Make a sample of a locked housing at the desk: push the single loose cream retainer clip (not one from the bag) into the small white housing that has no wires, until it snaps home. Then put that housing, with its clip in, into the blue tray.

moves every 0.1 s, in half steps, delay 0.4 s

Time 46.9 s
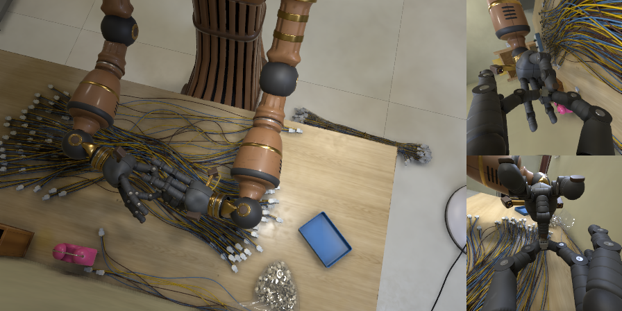C572 R454729302586517452461462416004t500487645i523578646m500509646r477578646e425714413 L456727302407522529510592462017t500521629i523414642m500486631r477422645e532703368

hold
Rm500485493
Rt500511495m500484492
Rt500514494m500480490
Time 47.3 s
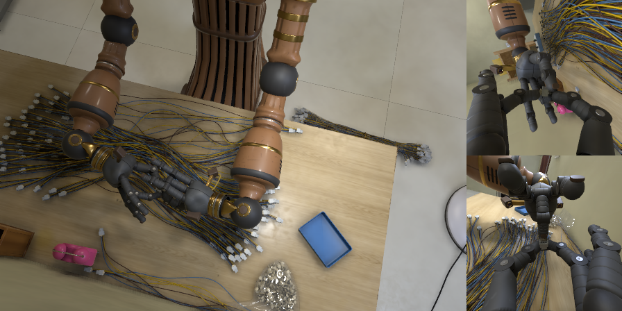C572 R454729302586517452461462416004t500487645i523577646m500509646r477577646e425714413 L456727302407522529510592462017t500521629i523414642m500486631r477422645e532703368

hold
Rt500510495m500486493
Rt500512494m500483491
Rt500515493m500479489
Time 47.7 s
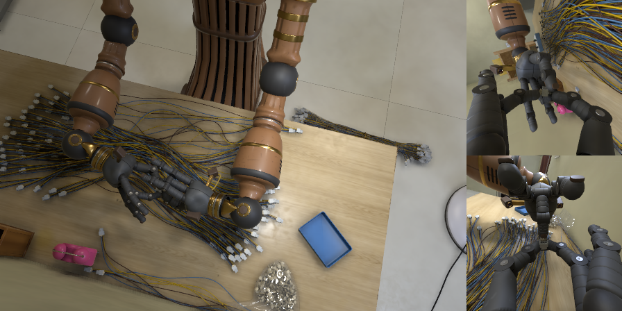C572 R454729302586517452461462416004t500487645i523577646m500509646r477577646e425714413 L456727302407522529510592462017t500521629i523414642m500486631r477422645e532703368

Rt500511495m500485493
Rt500511496m500486494 Lt500486492
hold
Rt500512495m500484492
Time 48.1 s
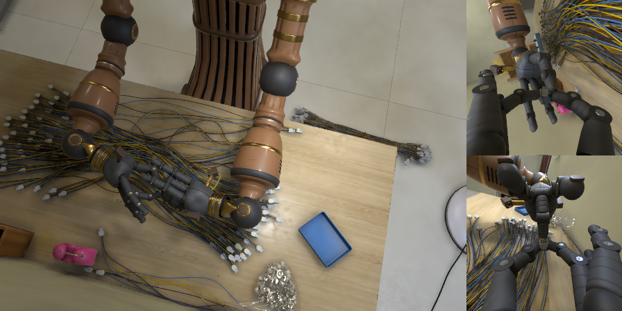C572 R454729302586517452461462416004t500487644i523577646m500509646r477577646e425714413 L456727302407522529510592462017t500521629i523414642m500486631r477422645e532703368

Rt500511495m500486493
hold
hold
hold
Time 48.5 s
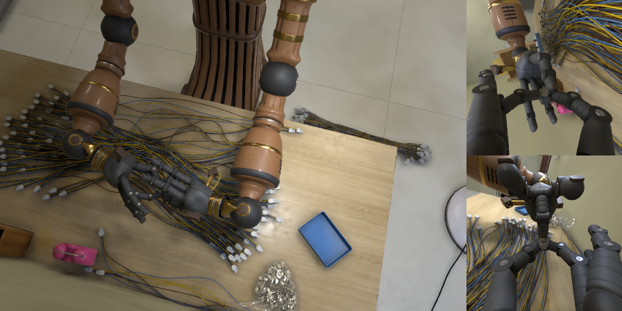C572 R454729302586517452461462416004t500487645i523577646m500509646r477577646e425714413 L456727302407522529510592462017t500521629i523414642m500486631r477422645e532703368

hold
hold
R500498500506498500500 L500500500501502502500
R500498500513498498500 L500502500503502505500
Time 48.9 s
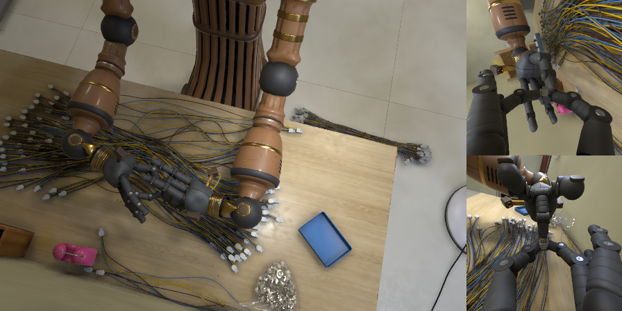C572 R454729302586517452461462416004t500487645i523577646m500509646r477577646e425714413 L456727302407522529510592462017t500521629i523414642m500486631r477422645e532703368

R500496500514496496500 L502502501503502505500
R500498500514496496500 L500502500501502504500
R498498499516496496500t500512495m500484492 L499504498501502504500
R498498499516496494500t500514494m500480490 L499504498501502504500m500522485
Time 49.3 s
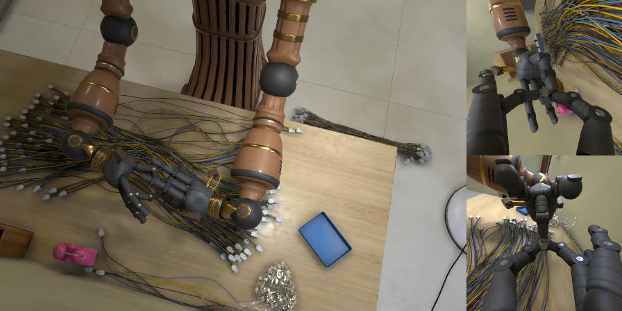C572 R455729302587519454462465414004t500487644i523577646m500509646r477577646e425714413 L456727302407520530508592462017t500521629i523414642m500486631r477422645e532703367

R498496499514496494500t500516493m500477488 L500502500501502504500t500487492
R500496500514496496500t500518491m500474486
R502496501509498498500t500520490m500471483
Rt500523488m500468481 Lt500488493m500523484
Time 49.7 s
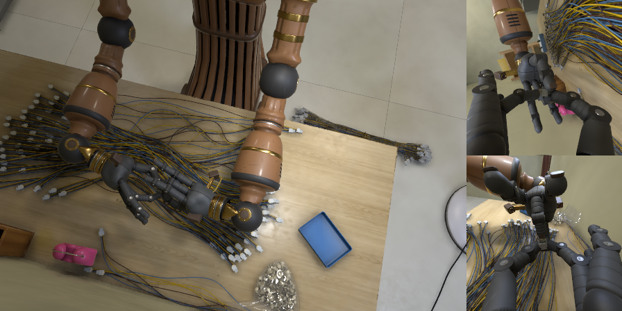C572 R454729302588521458463476410005t500487645i523577646m500510646r477577646e423712410 L456727302407517532504593464017t500520629i523414642m500485631r477422645e531701366

L502502501
Rt500522488 L500502500498500499500
L500502500
Lm500522484
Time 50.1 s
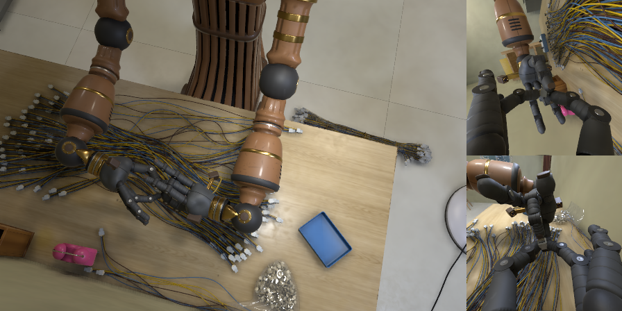C572 R454729302590522461464484408004t500487645i523577646m500509646r477577646e422710407 L456727302406515532503594465016t500519629i523414642m500485632r477422645e531700364

hold
hold
Lm500523484
hold
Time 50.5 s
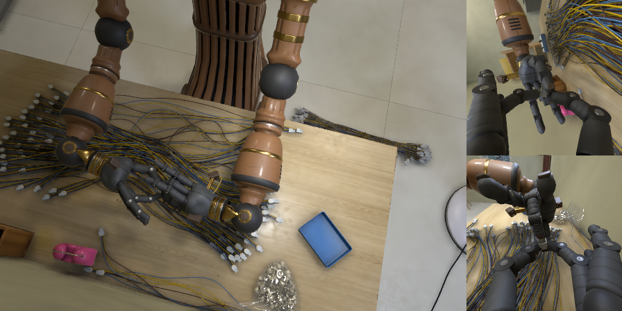C572 R454729302589522461464484408004t500488644i523577646m500509646r477577646e422710408 L456727302406515532503594465016t500519629i523414642m500485632r477422645e531700365

hold
R501496502
Lt500489494
R502498501 L500500500
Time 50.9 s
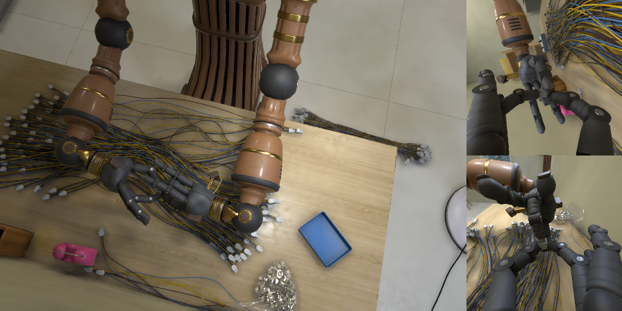C572 R454729301590522461464484408004t500488644i523577646m500509646r477577646e422710407 L456727302406515532503594465016t500519629i523413642m500485632r477422645e531700365

L501502498
L501502498m500523483
hold
hold
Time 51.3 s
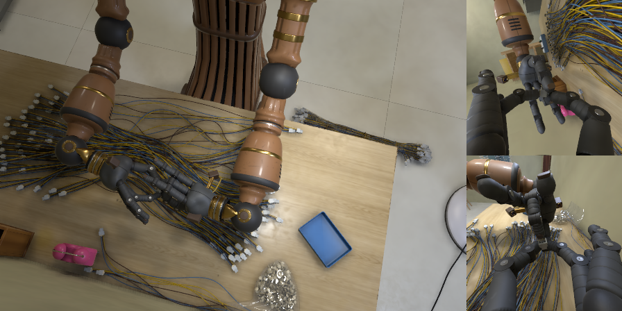C572 R454729302589522461464484408004t500488644i523577646m500509646r477577646e422710408 L456727302407515532503594465016t500519629i523413642m500485632r477422645e531700365

hold
hold
hold
R499496502
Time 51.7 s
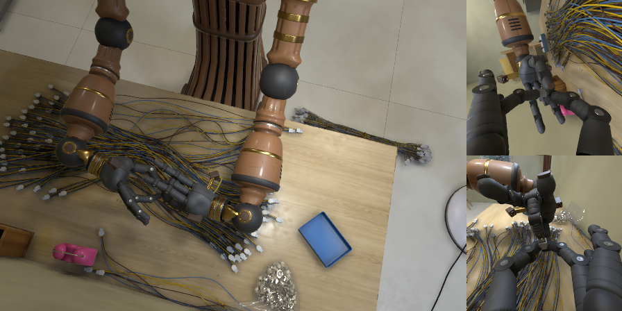C572 R454729302590522461464484408004t500488644i523577646m500509646r477577646e422710407 L456727302406515532503594465016t500519629i523413642m500485631r477422645e531700365

hold
hold
hold
hold
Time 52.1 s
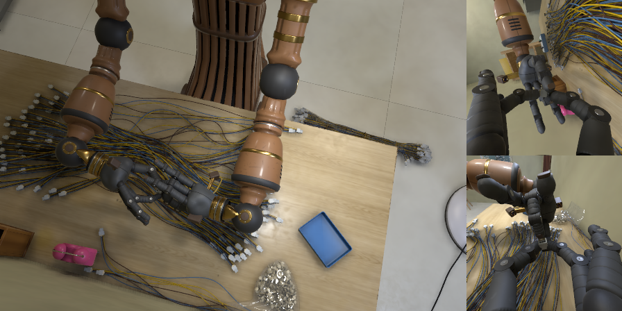C572 R454729302590522461464484408004t500488644i523577646m500509646r477577646e423710407 L456727302406515532503594465016t500519629i523413642m500485631r477422645e531700365

hold
hold
hold
hold
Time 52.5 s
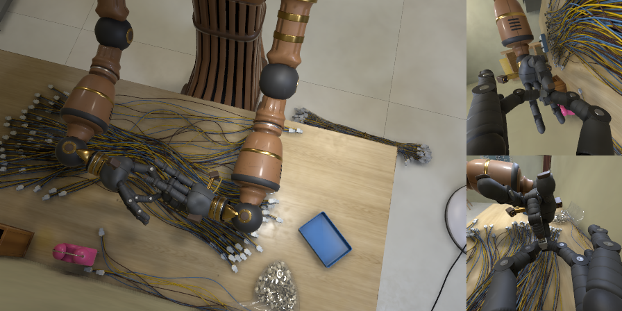C572 R454729302590522461464484408004t500488644i523577646m500509646r477577646e422710407 L456727302406515532503594465016t500519629i523413642m500485631r477422645e531700365

hold
hold
hold
hold
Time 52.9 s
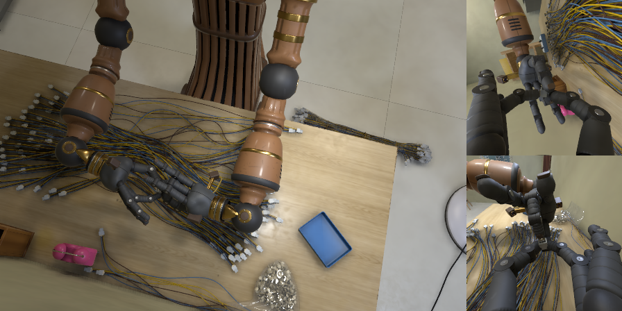C572 R454729302590522461464484408004t500488644i523577646m500509646r477577646e422710408 L456727302406515532503594465016t500519629i523413642m500485631r477422645e531700365

hold
hold
hold
hold
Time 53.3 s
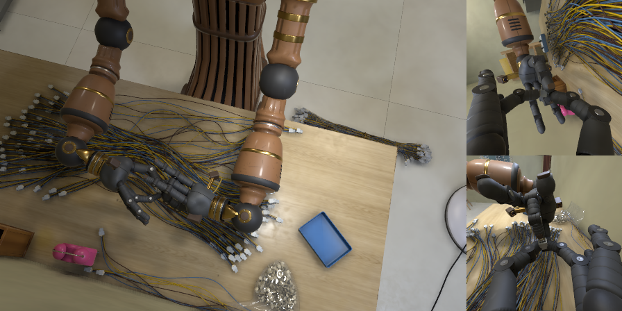C572 R454729302590522461464484408004t500488644i523577646m500509646r477577646e422710408 L456727302406515532503594465016t500519629i523413642m500485631r477422645e531700365

hold
Lm500523482
hold
hold
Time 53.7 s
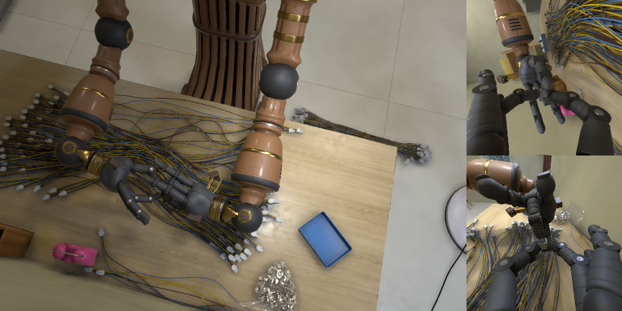C572 R454729302590522461464484408004t500488644i523577646m500509646r477577646e422710408 L456727302406515532503594465016t500519629i523413642m500485631r477422645e531700365

Lm500523483
L500500500t500489494
L498502499
hold
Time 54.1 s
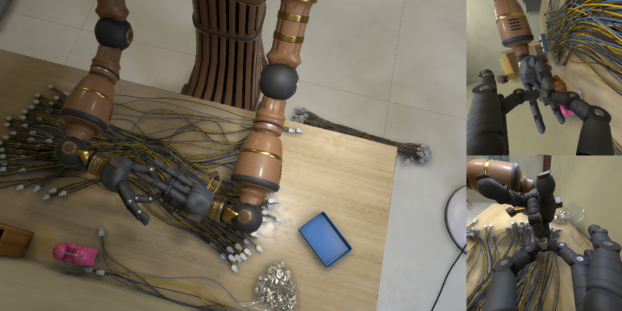C572 R454729301590522461464484408004t500488644i523577646m500509646r477577646e422710407 L456727302406515532503594465016t500519629i523413642m500485631r477422645e531700365

L498502499
hold
hold
R501498502493502502500 L499500502497498497500
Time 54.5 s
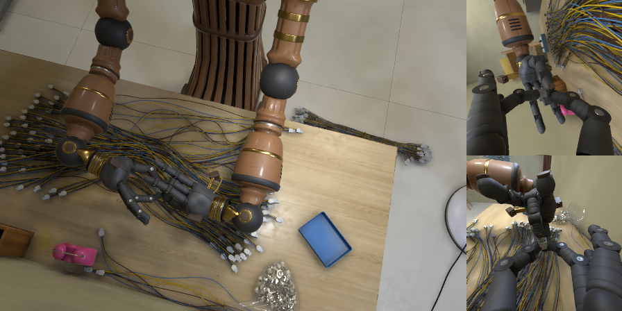C572 R454729302590522461464484408004t500488644i523577646m500509646r477577646e422710407 L456727302406515532503594465016t500519629i523413642m500486631r477422645e531700365

R503498503484502504500t500518491m500472484 L499498502496496493500t500491496m500520486
R503498503482504505500t500516493m500476487 L499496504496498493500t500492496m500518488
R503498503482504505500t500514494m500478489 L499496504496498493500t500493496m500516489
R501498502482504505500t500513494m500480490 Lt500493496m500515491
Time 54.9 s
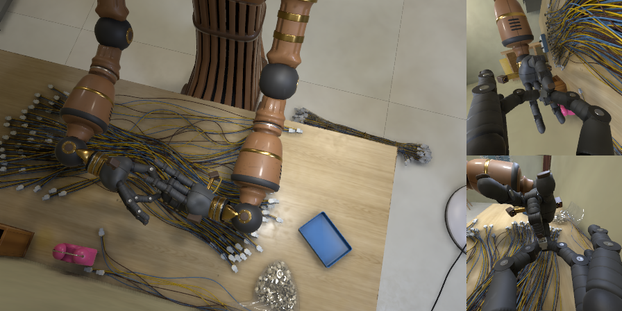C572 R454729302589522461464483408004t500488644i523577646m500509646r477577646e422710407 L456727302407515532503593465016t500519629i523413642m500486631r477422645e531700364

R502500501482504505500t500512495m500481491 Lt500493496m500513492
R502500501489504503500t500509496m500485493 L498500499t500493496m500512493
Rt500508497m500487494 Lm500511494
Rm500486494
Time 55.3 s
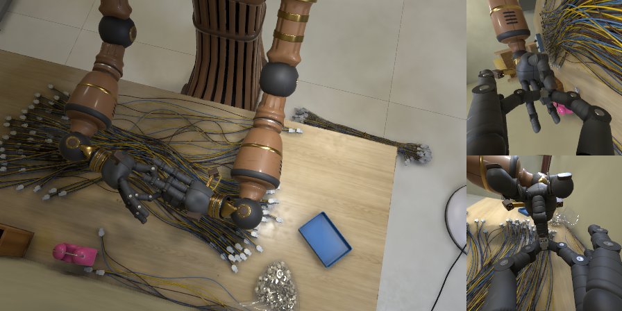C572 R454729302587519455462469413004t500488644i523577646m500509646r477577646e424713411 L456727302407522530510592462016t500521630i523413642m500487629r477422645e532703367

Rt500509496m500484493 Lt500494497
Rt500510496 Lm500511495
Lm500510495
Rt500509496
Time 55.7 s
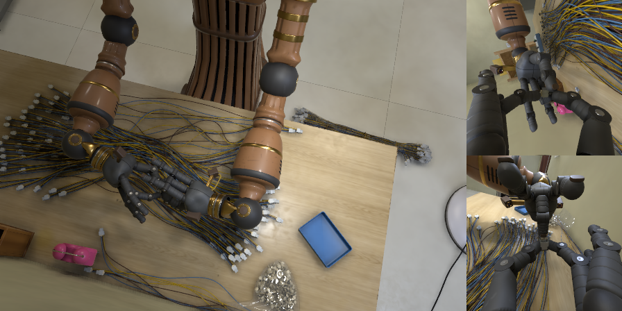C572 R454729302586518452461462416004t500488644i523577646m500510646r477577646e425714413 L456727302407522530510592462016t500521630i523413642m500487629r477422645e532703367

hold
Lt500494496m500510495
hold
hold
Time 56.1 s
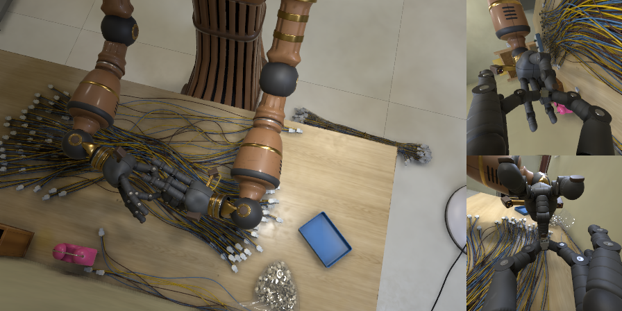C572 R454729302586518452461462416004t500488644i523577646m500510646r477577646e425714413 L456727302407522530510592462016t500521630i523413642m500487629r477422645e532703367

L499500502
hold
L501502498500500500500
L500500500
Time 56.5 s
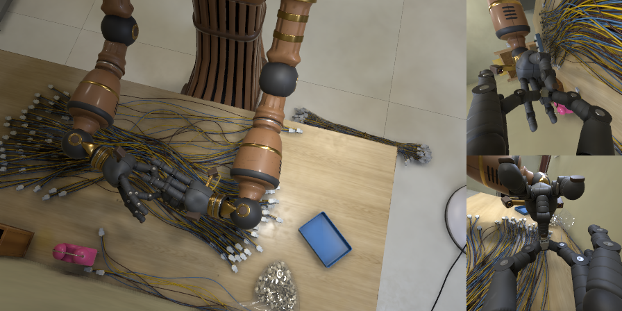C572 R454729302586518452461463416004t500488644i523577646m500510646r477577646e425714413 L456727302407522530509592462016t500521630i523413642m500487629r477422645e531703367

hold
Lm500510496
R499498502 L497500503
Lm500510495
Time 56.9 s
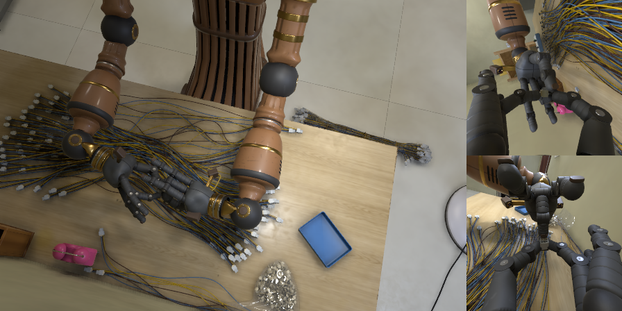C572 R455729302586518452461463416004t500488644i523577646m500510646r477577646e425714413 L456727302407522529510592462016t500521629i523413642m500487629r477422645e532703367

hold
hold
hold
L500500500
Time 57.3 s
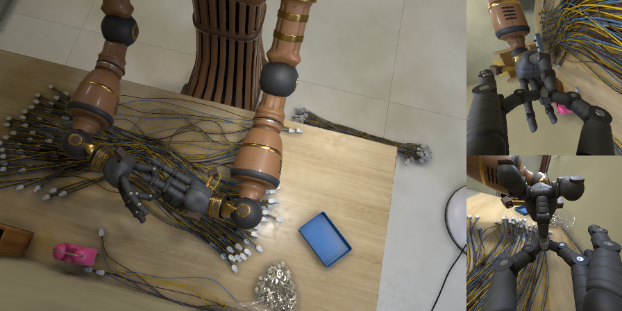C572 R454729302586518452461463416004t500488644i523577646m500510646r477577646e425714413 L456727302407522529510592462016t500521629i523413642m500487630r477422645e532703367

hold
hold
hold
Rt500509497m500483492
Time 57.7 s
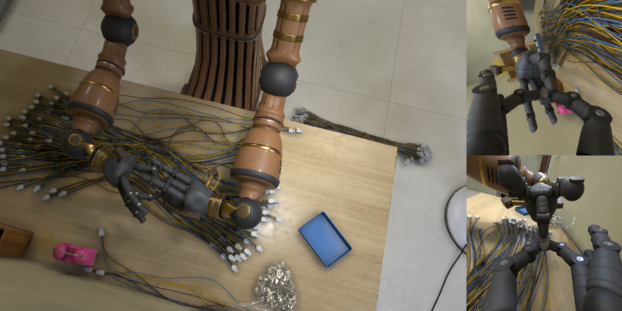C572 R454729302586518452461463416004t500488644i523577646m500510646r477577646e425714413 L456727302407522529510592462016t500521629i523413642m500487630r477422645e531703367

hold
hold
Rt500508497m500486493
Rt500509497m500484493
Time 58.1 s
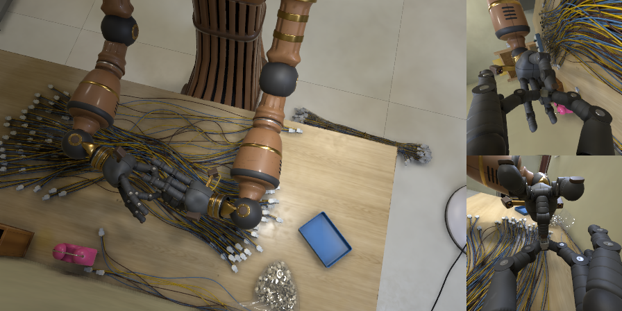C572 R454729302586518452461463416004t500488644i523577646m500510646r477577646e425714413 L456727302407522530509592462016t500521629i523413642m500487630r477422645e531703367

Rt500509496m500483492
hold
hold
hold
